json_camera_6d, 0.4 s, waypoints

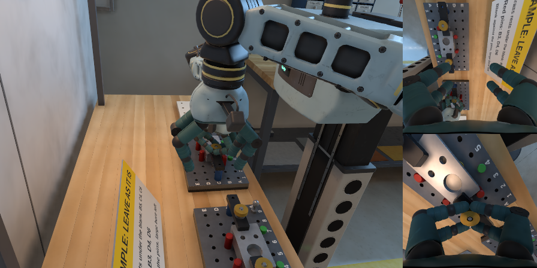R 40 55 807, -9 86 50, 86 32 -40, 0, tips 19 -8 108, 19 8 107, -19 9 108, -19 -8 108. L 18 42 464, -9 86 50, -98 1 -19, 64, tips 19 40 124, 19 -39 124, -19 -40 124, -19 40 124. Base. Camera 516, 9 -86 -50
{"right": {"position": [0.040, 0.055, 0.807], "rotation": [0.500, -0.395, 0.770, 0.861, 0.318, -0.396], "gripper": 0.000, "thumb": [0.019, -0.008, 0.108], "index": [0.019, 0.008, 0.107], "middle": [-0.019, 0.009, 0.108], "ring": [-0.019, -0.008, 0.108]}, "left": {"position": [0.018, 0.042, 0.464], "rotation": [0.171, 0.505, -0.846, -0.981, 0.013, -0.191], "gripper": 0.064, "thumb": [0.019, 0.040, 0.124], "index": [0.019, -0.039, 0.124], "middle": [-0.019, -0.040, 0.124], "ring": [-0.019, 0.040, 0.124]}, "base": [0.000, 0.000, 0.000]}

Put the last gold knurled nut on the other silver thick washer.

{"right": {"position": [0.040, 0.055, 0.807], "rotation": [0.816, -0.229, 0.531, 0.572, 0.455, -0.682], "gripper": 0.009, "thumb": [0.019, -0.014, 0.108], "index": [0.019, 0.014, 0.108], "middle": [-0.019, 0.014, 0.108], "ring": [-0.019, -0.014, 0.108]}, "left": {"position": [0.018, 0.042, 0.464], "rotation": [0.181, 0.501, -0.846, -0.980, 0.022, -0.196], "gripper": 0.063, "thumb": [0.019, 0.041, 0.124], "index": [0.019, -0.039, 0.124], "middle": [-0.019, -0.039, 0.123], "ring": [-0.019, 0.040, 0.124]}, "base": [0.000, 0.000, 0.000]}
